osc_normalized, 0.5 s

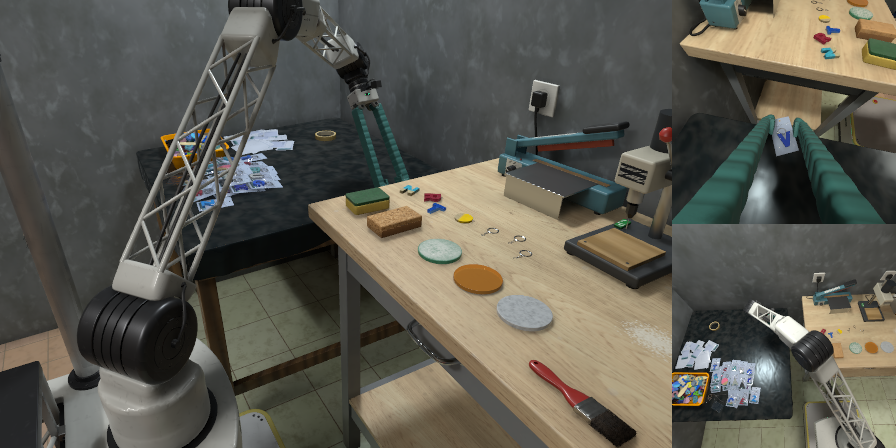R 855 407 804, 5 -56 -83, -100 -9 0, 49. Camera 70 -760 1421, 39 79 -47, 89 -46 -2

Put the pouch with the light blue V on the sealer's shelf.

[0.047, -0.103, -0.003, 0.021, -0.005, -0.003, 0.10]
